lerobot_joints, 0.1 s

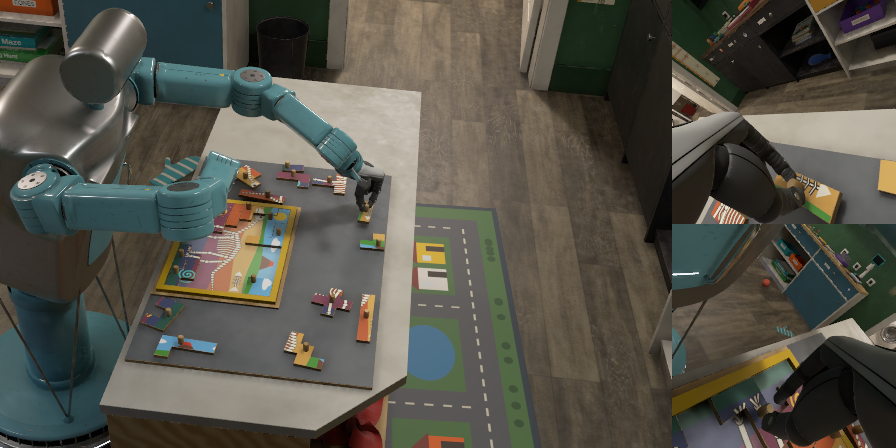R joints 126 17 -110 116 115 -35 -30, 382 53 51, -1 1 -100, -39 92 1, 5, tips 15 32 125, 15 61 126, 7 44 70. L joints 108 12 -92 56 53 -92 98, 740 171 46, 0 0 -100, -61 -79 0, 2, tips 15 -34 124, 16 -57 126, 6 -44 69. Torso joints 96. Base. Camera 766 -1509 1271, -5 79 -61, 99 10 6
{"right_j1.pos": 125.5, "right_j2.pos": 17.3, "right_j3.pos": -110.1, "right_j4.pos": 116.3, "right_j5.pos": 115.4, "right_j6.pos": -34.9, "right_j7.pos": -29.8, "right_grip.pos": 5, "right_thumb_x.pos": 15.0, "right_thumb_y.pos": 32.2, "right_thumb_z.pos": 124.6, "right_index_x.pos": 15.4, "right_index_y.pos": 61.0, "right_index_z.pos": 125.6, "right_middle_x.pos": 6.8, "right_middle_y.pos": 43.5, "right_middle_z.pos": 69.7, "left_j1.pos": 108.2, "left_j2.pos": 11.5, "left_j3.pos": -91.8, "left_j4.pos": 56.3, "left_j5.pos": 52.5, "left_j6.pos": -91.8, "left_j7.pos": 97.8, "left_grip.pos": 2, "left_thumb_x.pos": 15.1, "left_thumb_y.pos": -33.6, "left_thumb_z.pos": 124.0, "left_index_x.pos": 16.4, "left_index_y.pos": -56.9, "left_index_z.pos": 125.6, "left_middle_x.pos": 6.4, "left_middle_y.pos": -43.9, "left_middle_z.pos": 68.8, "t1.pos": 96.0, "forward.pos": 0.0, "left.pos": 0.0, "turn_left.pos": 0.0}

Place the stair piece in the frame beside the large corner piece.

{"right_j1.pos": 125.5, "right_j2.pos": 22.1, "right_j3.pos": -107.7, "right_j4.pos": 116.2, "right_j5.pos": 117.9, "right_j6.pos": -39.2, "right_j7.pos": -32.5, "right_grip.pos": 14, "right_thumb_x.pos": 15.0, "right_thumb_y.pos": 27.2, "right_thumb_z.pos": 124.6, "right_index_x.pos": 14.7, "right_index_y.pos": 66.0, "right_index_z.pos": 125.6, "right_middle_x.pos": 6.8, "right_middle_y.pos": 43.5, "right_middle_z.pos": 71.7, "left_j1.pos": 110.6, "left_j2.pos": 14.9, "left_j3.pos": -90.6, "left_j4.pos": 64.9, "left_j5.pos": 53.4, "left_j6.pos": -92.5, "left_j7.pos": 94.2, "left_grip.pos": 0, "left_thumb_x.pos": 16.1, "left_thumb_y.pos": -37.5, "left_thumb_z.pos": 123.1, "left_index_x.pos": 16.9, "left_index_y.pos": -53.1, "left_index_z.pos": 124.6, "left_middle_x.pos": 6.3, "left_middle_y.pos": -43.8, "left_middle_z.pos": 68.6, "t1.pos": 97.3, "forward.pos": -0.1, "left.pos": 0.0, "turn_left.pos": 0.0}
